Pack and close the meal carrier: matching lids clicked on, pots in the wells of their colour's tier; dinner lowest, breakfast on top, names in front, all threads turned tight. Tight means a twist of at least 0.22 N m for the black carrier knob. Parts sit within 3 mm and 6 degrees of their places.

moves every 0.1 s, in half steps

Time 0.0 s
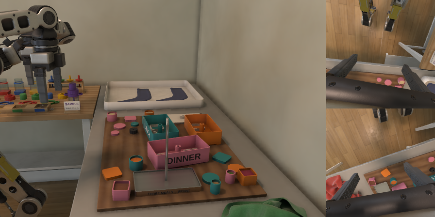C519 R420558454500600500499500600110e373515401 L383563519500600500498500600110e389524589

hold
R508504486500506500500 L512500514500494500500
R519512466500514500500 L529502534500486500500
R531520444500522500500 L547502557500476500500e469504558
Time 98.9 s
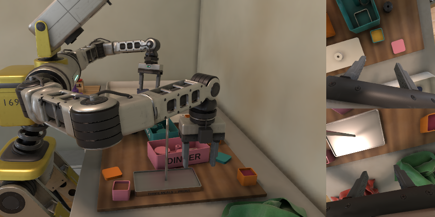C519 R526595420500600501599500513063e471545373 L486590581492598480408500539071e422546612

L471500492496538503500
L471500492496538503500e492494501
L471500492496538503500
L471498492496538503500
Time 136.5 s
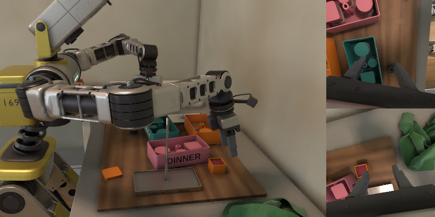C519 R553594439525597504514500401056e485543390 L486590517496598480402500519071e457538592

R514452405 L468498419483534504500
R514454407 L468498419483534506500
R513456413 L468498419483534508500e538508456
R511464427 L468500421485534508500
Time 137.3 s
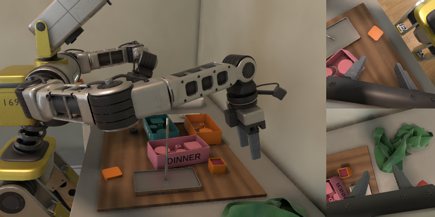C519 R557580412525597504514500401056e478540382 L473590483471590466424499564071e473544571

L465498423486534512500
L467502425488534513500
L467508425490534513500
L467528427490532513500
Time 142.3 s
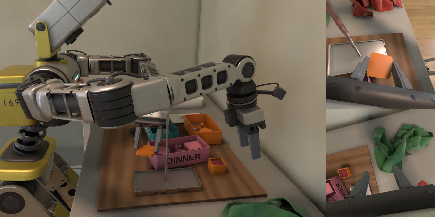C519 R557580413525597503513500401056e478538382 L491602453488578438402500518055e479554557

L544500502500462500500
L544500502500462500500
L544500502500462500500
L544500504500462500500
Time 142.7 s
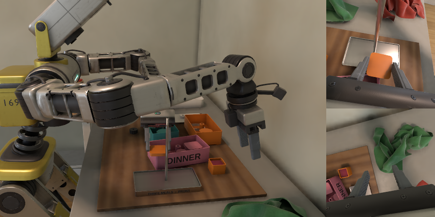C519 R557580413525597503513500401056e478538382 L500602454506578437400500490055e479549557

L542500503500462500500
L542500503500462500500
L544500504500462500500
L544500504500462500500
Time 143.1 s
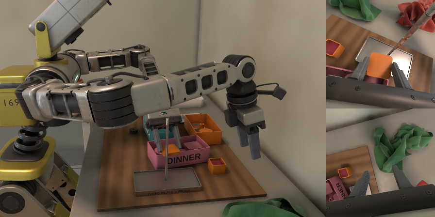C519 R557580412525597503513500401056e478538382 L508602455521578441406500466055e479544555

L542500505500462500500e500476482
L544498506500462500500e503484478
L544500506500462500500e503492478
L542500505500462500500
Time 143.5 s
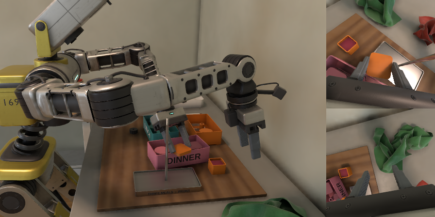C519 R557580413525597503513500401056e478538382 L519603456538578450421500439055e479541551

L542500505500462500500
L541498507500462500500
L541500507500462500500
L541502507500462500500
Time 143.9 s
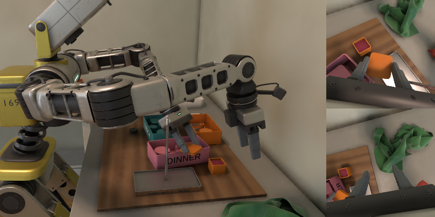C519 R557580413525597503513500401056e478539382 L528602457551578463441500419055e480541546

L539502507500462500500
L539500507500462498500
L539498507500462498500
L539500509500462500500
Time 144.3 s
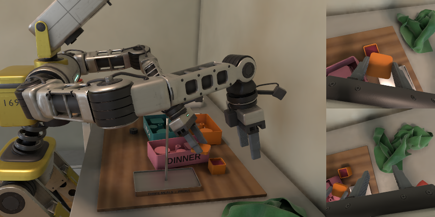C519 R557580413525597503513500401056e478539382 L536602459560577479466500406055e481542538

L539500509500462500500
L537500507500462500500
L537502507500462500500
L537504509500464500500
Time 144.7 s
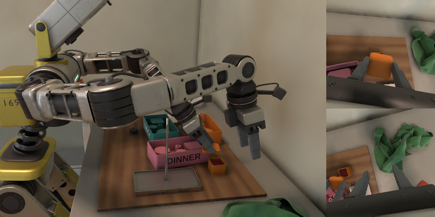C519 R557580412525597503513500401056e478539382 L544603461563578496494500400055e480545528

L535508509500466500500
L527514507500470500500
L520520505500478500500
L510514501500490498500
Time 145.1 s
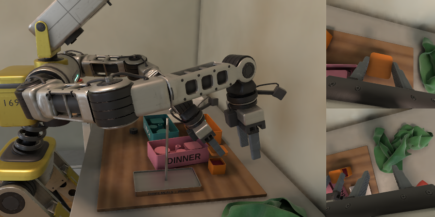C519 R557580412525597503513500401056e478539382 L550606462562578508513500401055e478549518

L502506500
hold
hold
L502508502498502504500
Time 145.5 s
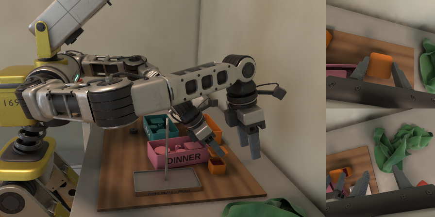C519 R557580413525597503513500401056e478539382 L550606462563578508513500401055e478549518

L503518504493502507500
L503522504491504509500
L502520502491504507500
L500522502489502507500
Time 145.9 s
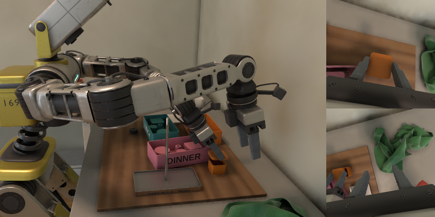C519 R557580413525597503513500401056e478539382 L550611463558581501511494401055e479552521

L500524502489500509500
L500520500
L500512500498500502500
L499506496
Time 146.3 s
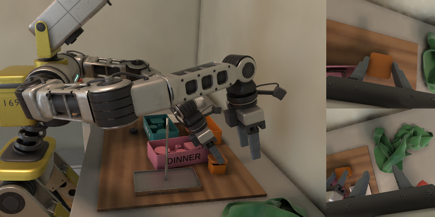C519 R557580412525597503513500401056e478539382 L550614463556583498511490401055e479554522

L495502493
L495502493507500495500
L498504498513500490500
L498508498516500488500
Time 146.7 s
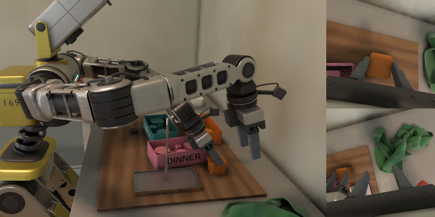C519 R557580412525597503513500401056e478539382 L550615462560580503511495401055e479554520

L500510500513500490500
L500508500509500493500
hold
hold
L498512502500500502500
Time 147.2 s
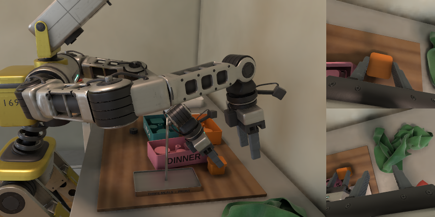C519 R557580413525597503513500401056e478539382 L550616462563577507511500401055e478555517

L498520502499500504500
L496526501
L496532501499500506500
L494534501
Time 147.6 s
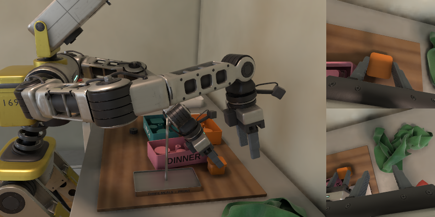C519 R556580413525597503513500401056e478539382 L550616462564577507511500401055e478555517

hold
hold
L498514502499500504500
L500494500500500502500
L502468502
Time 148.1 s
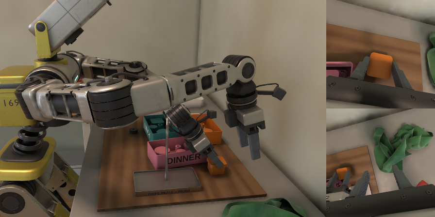C519 R557581412525597503513500401056e478539382 L550616462563577507511500401055e478555517

Re500496500 L505442509500504500500e506458517
L511426524500512500500
L521426541500522500500
L525446558500530500500
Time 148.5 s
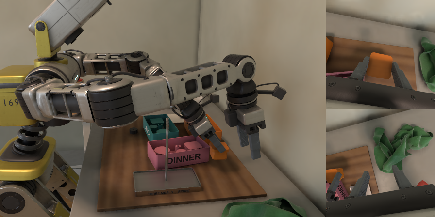C519 R557580412525597503513500401056e478538382 L551604465564577503505500400055e480545526

L526472564500534500500
L522488567500536500500
L514494568500538500500
L508494567500538500500
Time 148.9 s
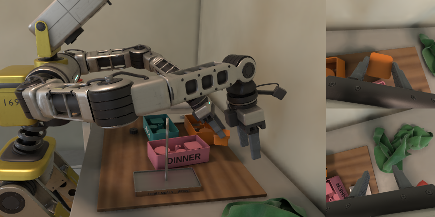C519 R557580412525597503513500401056e478538382 L556598481562577485476500403055e480543547

L502496567500536500500
L497498568500536500500
L493498568500536500500
L491498567500536500500
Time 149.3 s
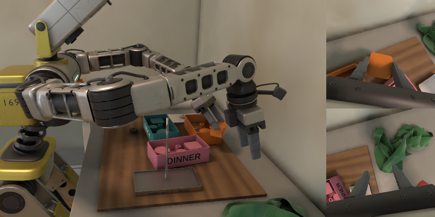C519 R557580413525597503513500401056e478538382 L556597494556577471454500411055e476545565

L489500567500538500500
L487502569500538500500
L485500571500538500500
L483500568502538500500
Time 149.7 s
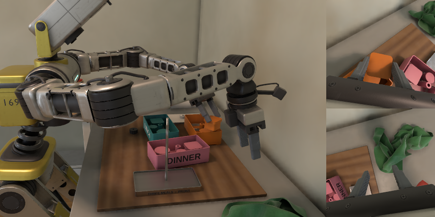C519 R557580413525597503513500401056e478538382 L553597510545577455429499429055e470550578

L483500568502538500500
L483500568502536500500
L483500570500536500500
L483502570500538500500
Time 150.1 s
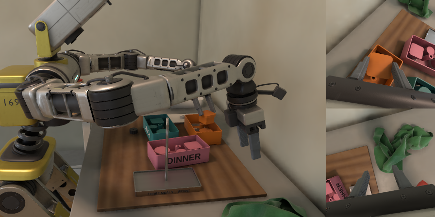C519 R557580413525597503513500401056e478538382 L549597525531577445413499451055e466555584

L483500570500538500500
L483500568502536500500
L483500566502534498500
L487502555500530498500
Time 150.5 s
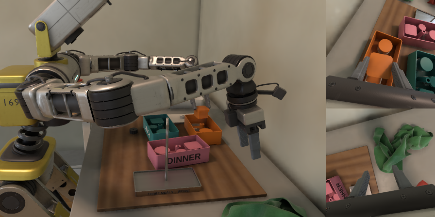C519 R557580413525597503513500401056e478538382 L545597540515578439403500475055e466556585

L491500541500522500500
L493500521502512500500
hold
hold
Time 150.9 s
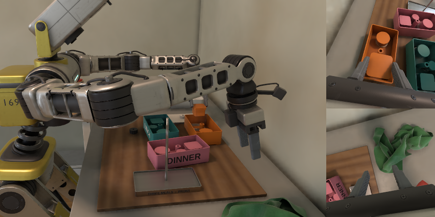C519 R557580413525597503513500401056e478538382 L544597545509578438401500486055e467556583

hold
L502524500
L502548500
L500558500
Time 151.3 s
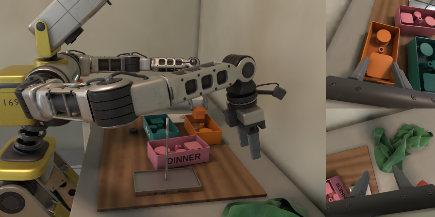C519 R557580412525597503513500401056e478538382 L544602545509578438401500486055e467558582

L500550502
L500538500
L500528500
L500524500
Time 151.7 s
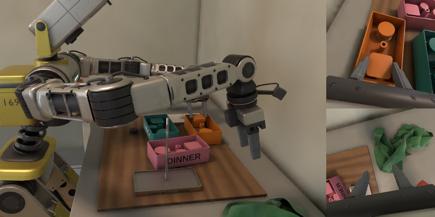C519 R557580413525597503513500401056e478538382 L544611546509578438401500486055e467563582

L500524500
L500516500
hold
hold
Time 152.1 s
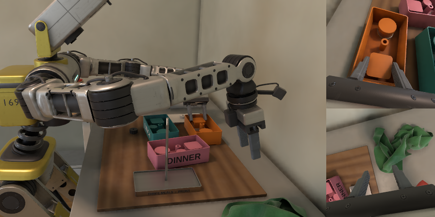C519 R557580413525597503513500401056e478538382 L544614546509578438401500486055e467564581

L500502500500500500510
L500502500500500500509
hold
L500500500
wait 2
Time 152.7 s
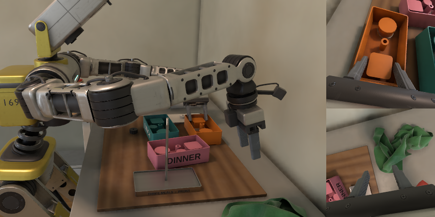C519 R557580413525597503513500401056e478538382 L544614546509578438401500486064e467564581

R501482490 L498474498502502500500
R503468476 L493448491504506501500
R506476454 L479438477508516501500
R508498438 L466448463512526502500
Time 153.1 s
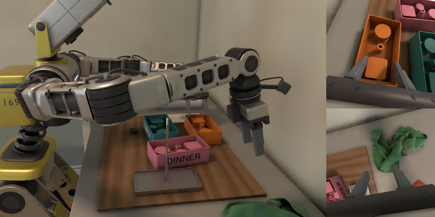C519 R557576408525597503514500401056e477537381 L542606543505579440400500491064e467560582

R509518449 L461466455514532500500e504466499
R504528472 L460484453514532500460
R501522490 L457496454516532500460
L459500455516532498460
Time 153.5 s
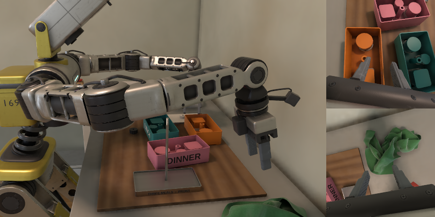C519 R559580400525597503514500401056e476539380 L533601534493586449401500514034e468554581

L459502455515532496481
R500500500 L461502455515532496500
L461502455515532496500
L461502455515534494500
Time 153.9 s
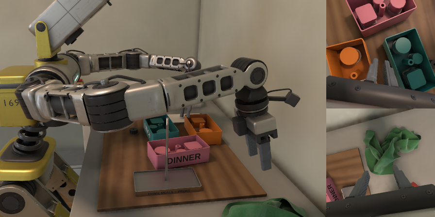C519 R559580400525597503513500401056e476539380 L525601524485591462407500537015e470552579

L461502455513534494500
L461502455513532494500
L463502455513532492500
L463500455513532490500
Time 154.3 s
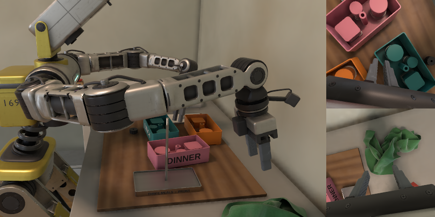C519 R559580400525597503513500401056e476539380 L517602514482595476419500559015e472550575

L466500453511532489500
L466500453511532489500
L465500455509532489500
L463500455509532489500
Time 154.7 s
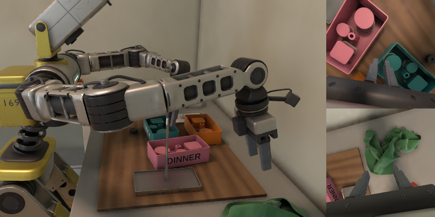C519 R559580400525597503513500401056e476539380 L510602505485598487434500575015e475547569

L466502453510532487500
L466502451508532487500
L468504454506532487500
L469508456506530487500
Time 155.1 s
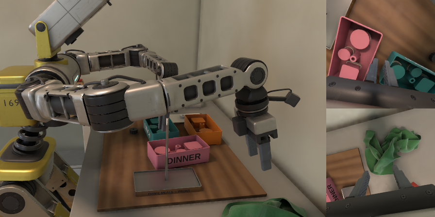C519 R559580400525597503513500401056e476539380 L502602494494600497456500590015e477545562

L475516462505524489500
L481520473503516492500
L491514489501508496500
R500500500 L497506496
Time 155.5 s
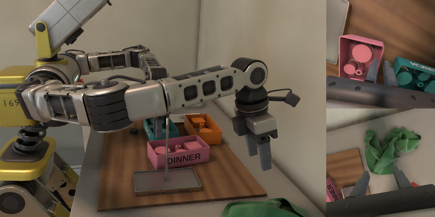C519 R559580400525597503513500401056e476539380 L498606488500600500468500595015e479545557

hold
L500500500
L502502500
L502522502
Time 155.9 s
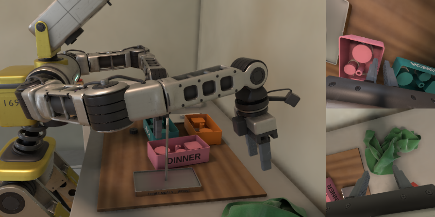C519 R559580400525597503513500401056e476539380 L498606488500600500468500595015e479546557

L502546502
L502554502
L502550500
L500542500
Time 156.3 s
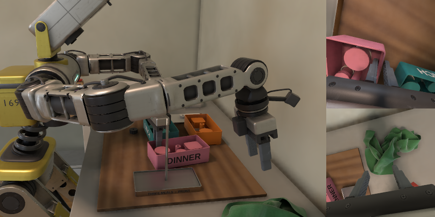C519 R559580400525597503513500401056e476539380 L498617488500600500468500595015e479551557

L500534500
L500520500
hold
hold
L500498500500502500485
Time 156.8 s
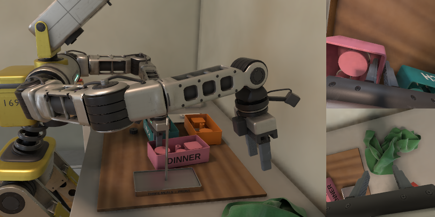C519 R559580400525597503513500401056e476539380 L498621488500600500468500595015e479554557

hold
hold
L500500500
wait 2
L500474500
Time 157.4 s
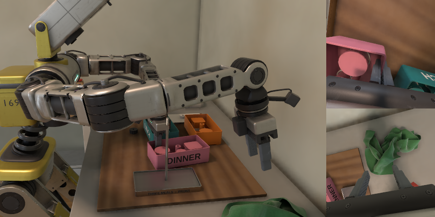C519 R559580400525597503513500401056e476539380 L498621488500600500469500595003e479553557

L500446500
L502414498
L500398500e495442505
L502390500e494438503
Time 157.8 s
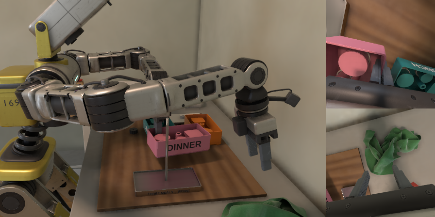C519 R559580400525597503513500401056e476539380 L498608488499600500469499595003e479545557

L502392500e492442501
L502394498e490444497
L502392498
L500392498
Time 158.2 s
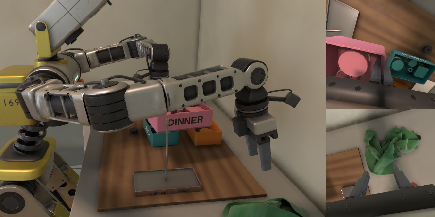C519 R559580400525597503513500401056e476539380 L499583488499600500469499595003e477533557

L499396496
L493410473500504498500
L485428444500508498500
L476460418498512498500
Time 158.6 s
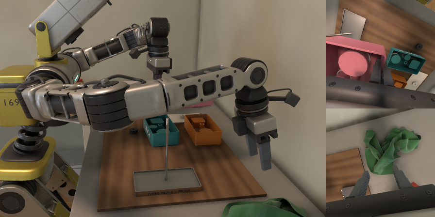C519 R559580400525597503513500401056e476539380 L497564483499600501471499596003e475524549

L474486406498514498500
L472498402498516498500
L474498404498514498500
L478498421498512498500
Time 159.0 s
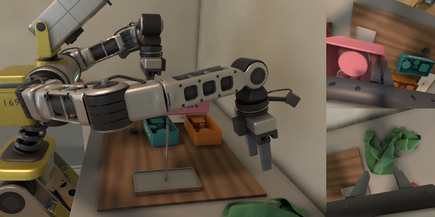C519 R559580400525597503513500401056e476539380 L491562462499600501482499598003e475522530

L483498443498508498500
L492498471496504498500
hold
hold
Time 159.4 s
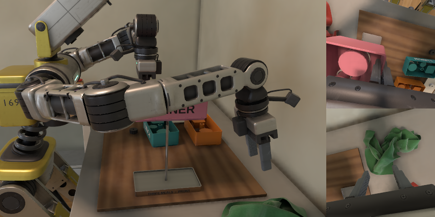C519 R559580400525597503513500401056e476539380 L489562454499600500486500599003e473523523

hold
L500502498499500496500
L500506498
L500512500
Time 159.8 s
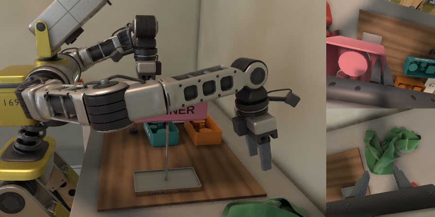C519 R559580400525597503513500401056e476539380 L489563454500600500486500599003e474523523

L500518500
L500520500
L500518500
L500516500
